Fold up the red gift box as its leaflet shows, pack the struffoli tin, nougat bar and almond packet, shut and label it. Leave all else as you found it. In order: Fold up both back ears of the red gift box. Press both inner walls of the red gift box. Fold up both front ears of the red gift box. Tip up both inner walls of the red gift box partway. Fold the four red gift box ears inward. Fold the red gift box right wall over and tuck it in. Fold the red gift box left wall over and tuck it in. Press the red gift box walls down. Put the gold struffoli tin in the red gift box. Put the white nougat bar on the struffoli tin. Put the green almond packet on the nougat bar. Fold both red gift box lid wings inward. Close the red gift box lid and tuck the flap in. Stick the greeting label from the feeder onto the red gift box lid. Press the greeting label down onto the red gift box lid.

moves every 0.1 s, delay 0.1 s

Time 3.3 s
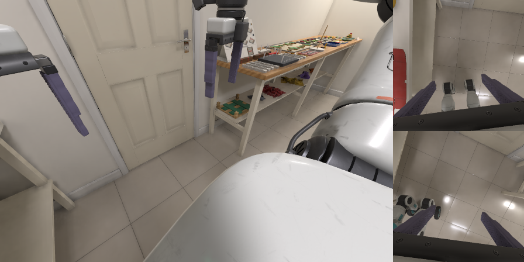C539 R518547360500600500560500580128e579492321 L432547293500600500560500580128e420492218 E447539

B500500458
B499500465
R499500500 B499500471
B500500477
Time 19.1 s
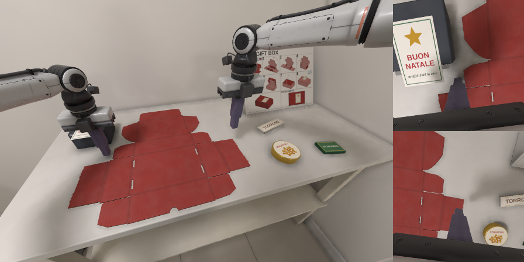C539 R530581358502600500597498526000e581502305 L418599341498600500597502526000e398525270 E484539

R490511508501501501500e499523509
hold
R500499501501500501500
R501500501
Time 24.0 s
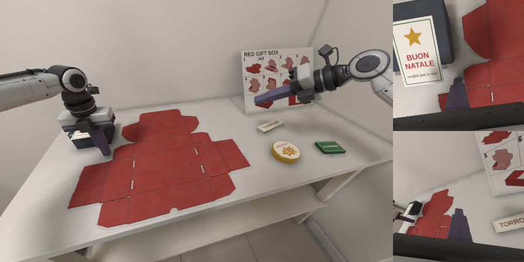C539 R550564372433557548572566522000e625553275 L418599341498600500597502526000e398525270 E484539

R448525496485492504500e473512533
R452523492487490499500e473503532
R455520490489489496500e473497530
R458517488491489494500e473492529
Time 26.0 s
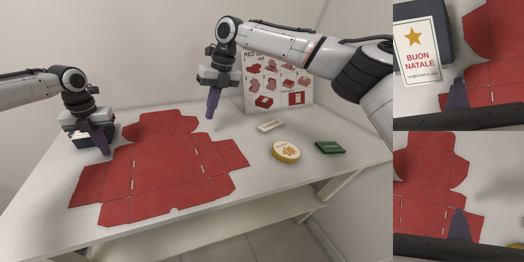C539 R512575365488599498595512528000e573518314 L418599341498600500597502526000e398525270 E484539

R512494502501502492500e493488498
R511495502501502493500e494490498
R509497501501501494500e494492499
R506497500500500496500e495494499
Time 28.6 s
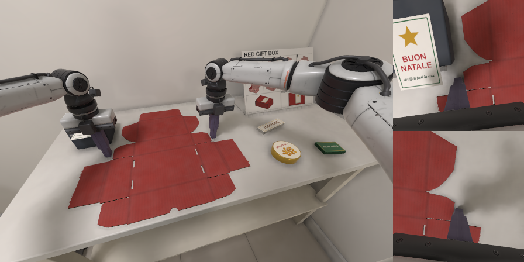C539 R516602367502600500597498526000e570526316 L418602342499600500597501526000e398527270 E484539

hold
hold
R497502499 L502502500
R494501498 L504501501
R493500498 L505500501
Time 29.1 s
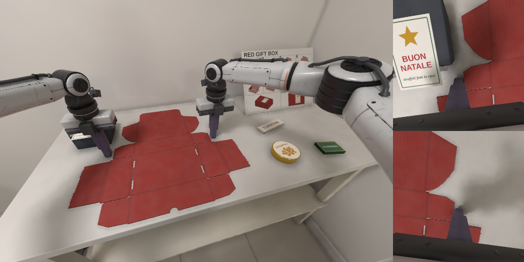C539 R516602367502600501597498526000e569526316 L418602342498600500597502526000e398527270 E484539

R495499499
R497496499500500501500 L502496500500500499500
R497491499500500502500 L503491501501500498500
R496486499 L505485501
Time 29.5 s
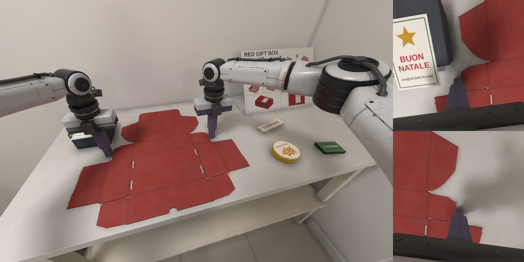C539 R514601367502600501597498525000e569526316 L419601342499600499597502526000e399527270 E484539

R494483498499500502500 L506483501
R492481498 L509482502500501498500
R491483498500500503500e497490499 L509483503
R496495499 L504495501501500498500e500495499
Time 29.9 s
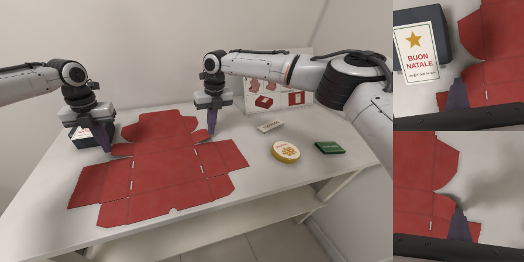C539 R513595366500600500597500525000e568524316 L420595342500600500597500526000e399524270 E484539

R504509501 L496509499
R508520502499500501500 L492520498500500498500
R507523502499500502500 L493523498500500498500
R501514500499500503500 L499514500501500498500
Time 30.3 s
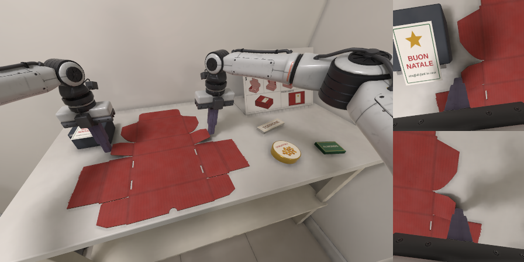C539 R514597367498600500597502525000e570524316 L419597342502600501597498525000e398525270 E484539

R496502499 L504503501501500497500
R494491498499500503500 L506490502501500497500
R491483498499500505500 L509482503501500496500
R484477496498500507500 L517476505502500493500
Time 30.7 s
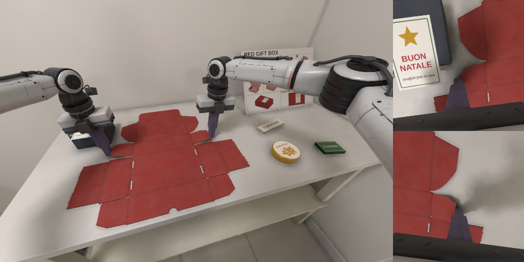C539 R514599366494600498597506525000e572526316 L420599342506600502597494526000e396527269 E484539

R476475494498500508500 L524476506502500491500
R468479491498500508500 L532480508502500491500e507493503
R463486490498500507500 L537486510502500493500
R463494491499500505500e481496502 L536493510
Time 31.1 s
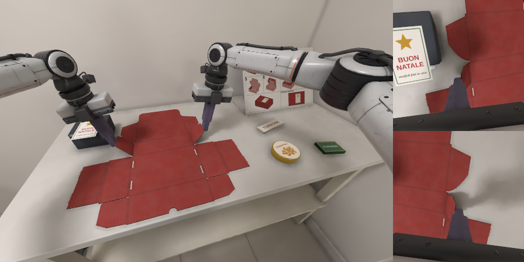C539 R505589364484599496595517525000e570524316 L429589345517598504595483525000e398524269 E484539

R465502491 L534502509
R469512492 L531512508
R474519493 L527519508
R481522495 L520522506
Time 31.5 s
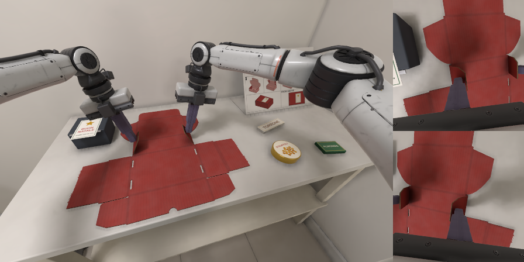C539 R489590360480598495595521525000e561524316 L444590349519598505595480525000e406524274 E484539

R487521497 L513521503
R493516498 L506517502
R497510499 L503510501
R501502500 L500502500
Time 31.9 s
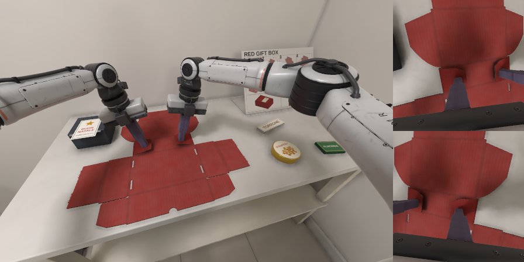C539 R483598358480598495595521525000e557528317 L450598350520598505595480525000e409529277 E484539

R503494501 L497494499e497493497
R509485503500500499500 L491485497
R516476504 L484477496500500501500
R524470504501500497500 L477470492499500502500
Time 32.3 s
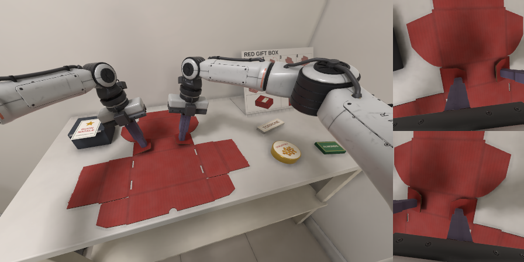C539 R485596359480598495595521525000e558527317 L449596350520598505595480525000e408527276 E484539

R532467504501500496500e517479495 L470467487499501504500
R540471501501500495500e523480494 L464471481499501505500
R547480497501500495500e532486493 L461479475498500505500
R551492493501500494500e538492491 L459492469498500506500
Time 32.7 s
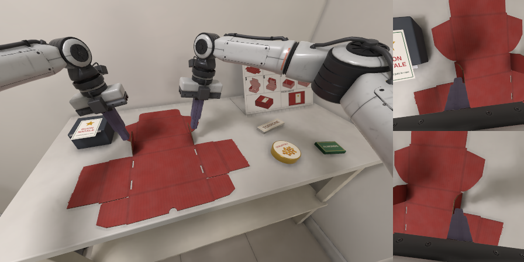C539 R498583360485599497596515525000e567519315 L436583344515599505596485525000e401520271 E484539

R554502489501500494500e541496489 L459503463498500506500
R554511485501500494500 L460511460498500506500
R553517483501500494500 L462517459498500506500e470501467
R549523483501500494500 L467522461498500505500e474503468
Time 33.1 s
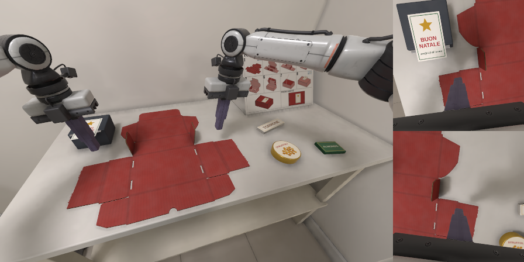C539 R522583356493600499597507525000e585518310 L418583329506600503597494525000e386518257 E484539

R542525484500500495500 L472525465498500504500
R532525486500500496500 L479525472498500503500
R522523490 L485523480
R513517494500500499500 L492517488499500501500
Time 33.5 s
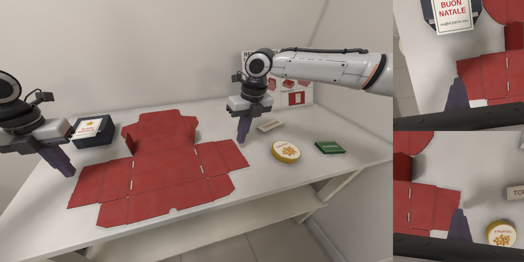C539 R540593349500600501597499525000e600522303 L406593314499600501597501525000e376521244 E484539

R506511497 L497511495
R501505499
L500502500
L500500500
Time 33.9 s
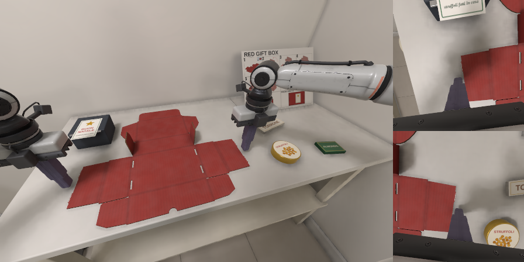C539 R544599347501600501597499525000e603524302 L403599310498600500597502525000e374523242 E484539

R500500500
R500501500 L500500500
R498504499 L500504500
R497507499 L499508499
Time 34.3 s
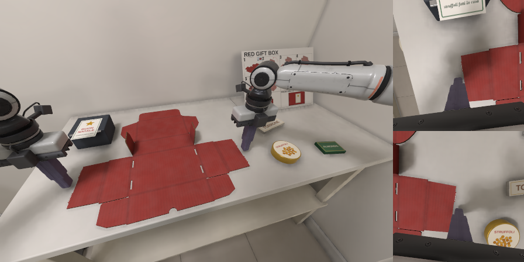C539 R543599347501600501597499525000e603525302 L403599310498600500597502525000e374523242 E484539

R498508499 L499508499
R498506499 L501505500
R497503499 L503503501
R496501499 L504501501
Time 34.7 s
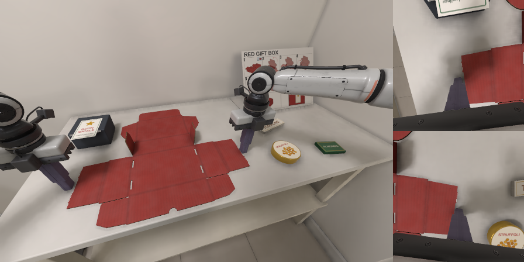C539 R542602346501600501597499525000e602525302 L404602310498600500597502525000e374524242 E484539

R496500499 L504500501
R496499499 L503499501
R498495500500500501500 L502496501500500499500
R498490500500500502500e501494498 L502491501501500498500
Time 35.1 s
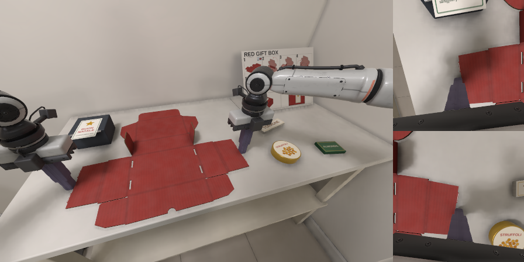C539 R541601346502600501597498525000e602525303 L404602310498600500597502525000e374524243 E484539

R497486500 L503486501
R496483499 L504482501
R496482499 L505481501e503490501
R495482499 L506482502
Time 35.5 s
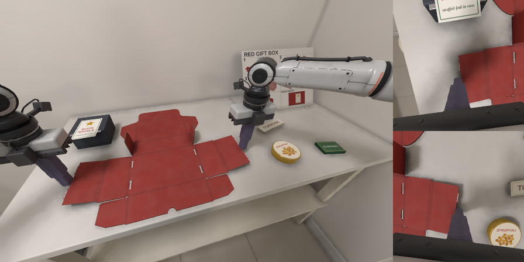C539 R541595346501600501597499525000e602523302 L405595310499600500597501525000e374523242 E484539

R494485498 L506485502
R493487499 L507488502
R492490498 L507490502
R493494498 L506494502
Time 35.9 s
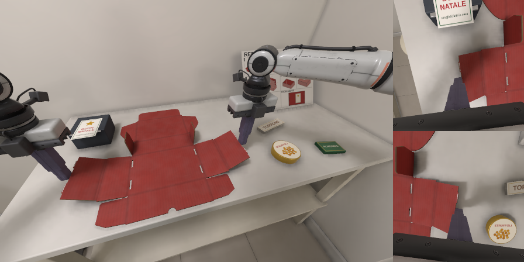C539 R539589345501600501597499525000e600520303 L407589311499600500597501526000e376519243 E484539

R500506500 L500505500
R507516502 L493516499
R509515502499500501500 L491515498
R509508500 L492508495
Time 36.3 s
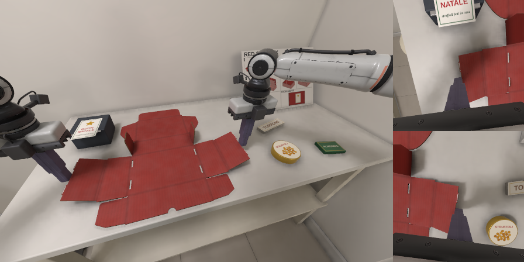C539 R540592346500600500597499525000e601521302 L406593311499600500597501525000e375520242 E484539

R514504493 L492503487
R517503483e520502485 L494502477
R517500470e524501480 L500500465
R515497459e527504476 L507498457
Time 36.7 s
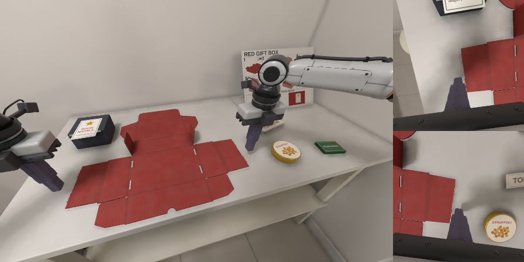C539 R546594340500600500597500525000e607523299 L403594303500600501597500525000e372522236 E484539

R508497454e522505479 L515498457
R498499457e514502486 L523499463
R483503466 L532502479
R470506476 L539505495
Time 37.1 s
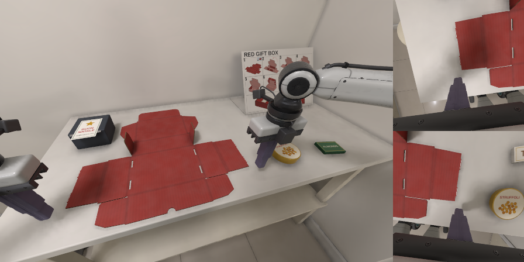C539 R548594322500600501597500525000e616525290 L411594286499600501597500525000e368524224 E484539

R463509486499500499500 L539509507498500500500e513490535
R464510493500500499500 L534511512e516491537
R472509497 L526509511500500500500
R481506499 L517506508500500500500
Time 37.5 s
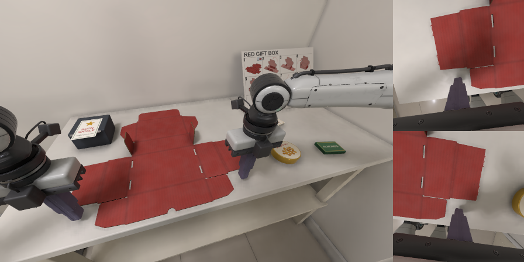C539 R533598316502600501597498525000e606522299 L427598289499600499597501525000e373520237 E484539

R491502500 L508503504
R497501500
R500500500500500500500
hold
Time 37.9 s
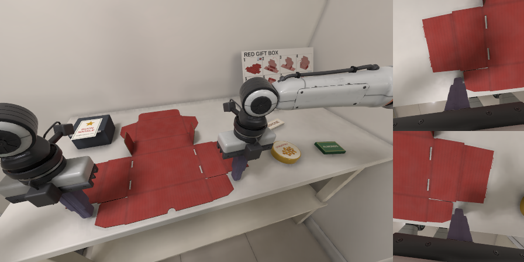C539 R529599316501600501597499525000e601521302 L430599290498600499597502525000e375520242 E484539

R500501500 L500500501
R499504499 L500504501
R497508499 L500508501
R497508499 L500509501
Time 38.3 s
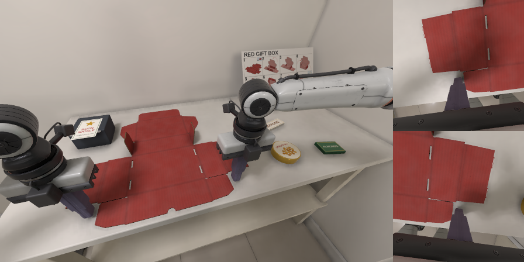C539 R529600316502600501597498525000e601522303 L430600291499600500597501525000e375520242 E484539

R499507500 L501507501
hold
R500502500
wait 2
R498501499 L503502501
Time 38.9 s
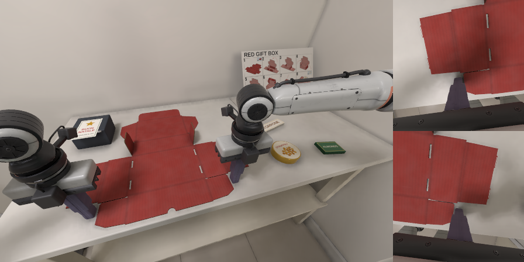C539 R528602316502600501597498525000e600523304 L430602291499600500597502525000e375521243 E484539

R496501499 L505501501
R495501499 L506501502
R495500499 L504500501
R497496499500500501500 L503496501501501499500
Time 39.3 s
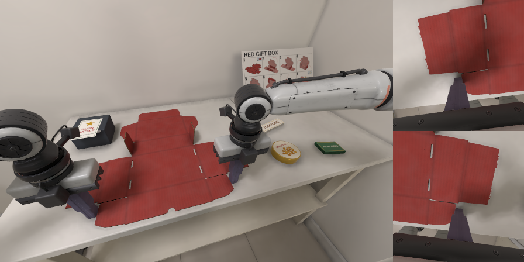C539 R527602315502600501597498525000e599522304 L431602291498600499597502526000e376521244 E484539

R497491499499500503500 L503492500501501498500
R496486499e503492496 L504486501
R494483499 L506483502
R492482498500500502500 L508482502500500498500
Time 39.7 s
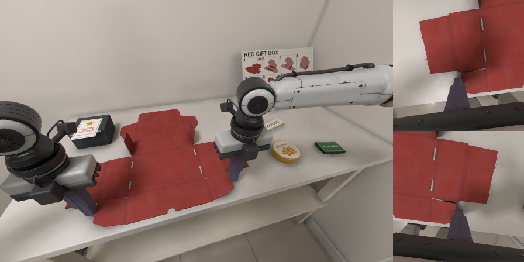C539 R526598315500600500597499525000e600521303 L432598291499600500597501525000e376520243 E484539

R491484498 L509483502501500497500
R497495500 L503495500
R504509501 L495509499e496502494
R508520502499500502500 L493520498500500498500
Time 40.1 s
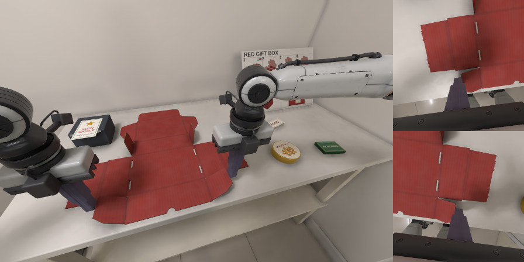C539 R525594315499600500597501525000e599518303 L433594292501600501597499525000e376518243 E484539

R507522502499500503500 L494522498
R501514500499500503500 L498515499500500498500
R496503499500501502500 L504503501501500497500
R493491498500501503500 L507491502501500497500
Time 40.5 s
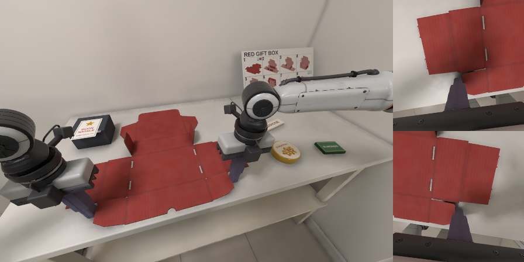C539 R527601315496600499597505525000e603523302 L432601291504600501597495525000e374522241 E484539

R490482498499500505500 L510482503501500496500
R484477496498500507500 L516476504502500493500
R476475494498500509500 L523475506503500491500
R467479492498500509500 L532480508503500491500
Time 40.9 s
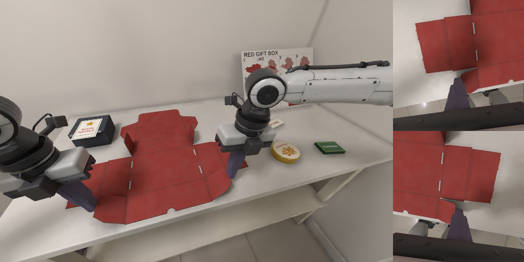C539 R522593314489599497596512524000e603522301 L436593292512599503596488525000e373521239 E484539

R463487491498500507500e483491509 L537487510502500493500e511492516
R464495491499500504500e477490512 L536494510501500496500e515491522
R466502491e473493514 L534502509e517494525
R469512492500500501500e473498514 L531512508
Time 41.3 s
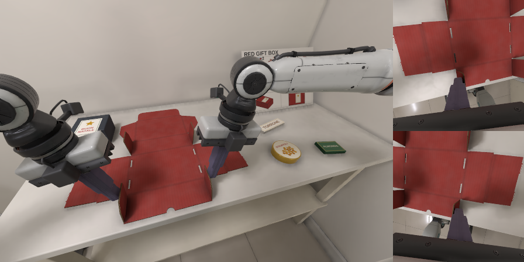C539 R507588310481598495595520524000e596518305 L451588296520598505595480524000e378518246 E484539

R473519493 L527518507
R481522495 L520521505
R487521497 L513521503
R493516498 L507516502
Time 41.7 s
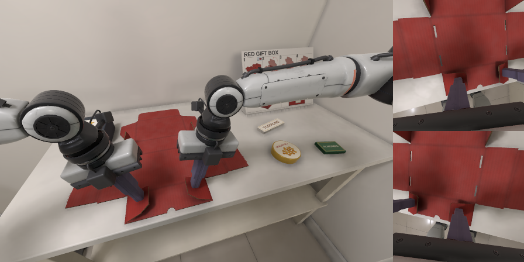C539 R497596308480598495595520524000e585519310 L462596299520598505595480525000e385518256 E484539

R497510499 L502510501
R500501500 L499502500
R503494501 L496495499
R509485503 L491486498
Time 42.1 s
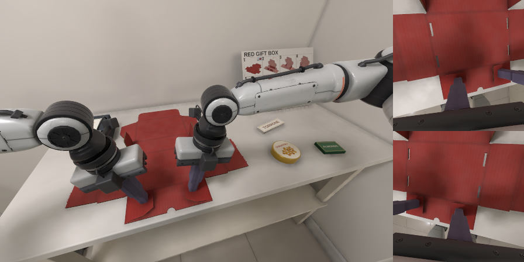C539 R496599307480598495595521524000e583521312 L463599299520598505595479524000e386521258 E484539

R516477504500500499500 L485477496500500501500
R524470508501500497500 L476470495499500503500
R530467512501500496500e521486486 L468467496499500504500e490485479
R535472518501500495500e522489485 L460471499499500505500e489488478
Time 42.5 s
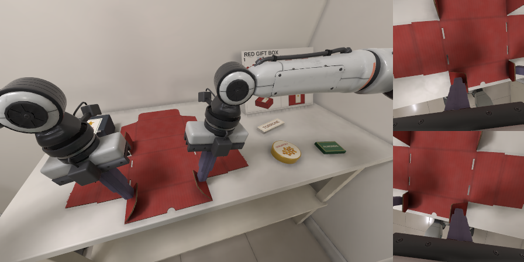C539 R504588310482598496595518524000e589518308 L454588298517598505595482525000e382517252 E484539

R539480524501500494500 L454480502498500505500e489495479
R542492531501500494500 L449492506498500506500e490501483
R542503535501500494500 L446502510498500507500e491505487
R541512538502500493500 L446512514498500507500e493508492
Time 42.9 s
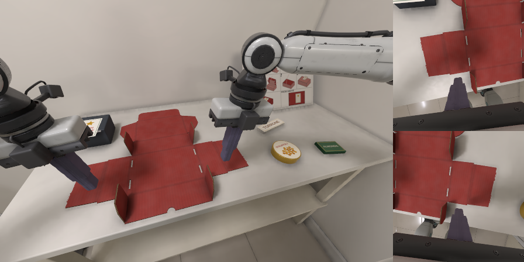C539 R521581322490599497596511525000e599516302 L433581299510599503596490525000e377515242 E484539

R539518540502500493500 L447519516498500506500e495509496
R534523539502500494500 L451522517499500505500
R529525535502500495500 L457525517499500505500
R522525528 L467525514500500504500
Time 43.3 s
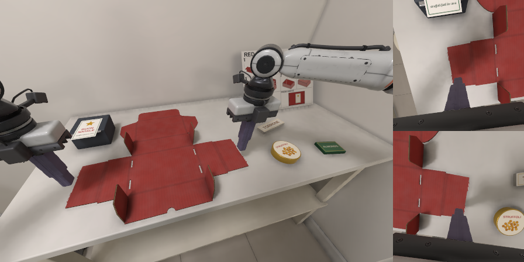C539 R539591340499600499597501525000e603521301 L409591307501600500597499525000e374520240 E484539

R515523521501500498500 L478523511500500503500
R508517512501500498500 L488517506
R502511505 L495511503
R500505502 L499505501
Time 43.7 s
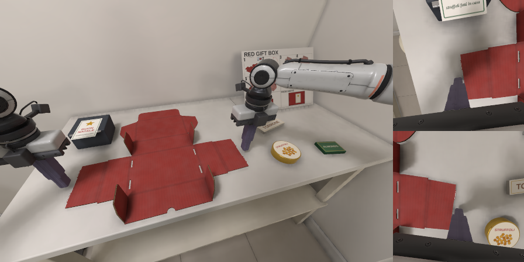C539 R543598346502600500597499525000e603524302 L403598310499600499597501525000e374523242 E484539

hold
hold
hold
R499504500 L500504501
R498508500 L499508501
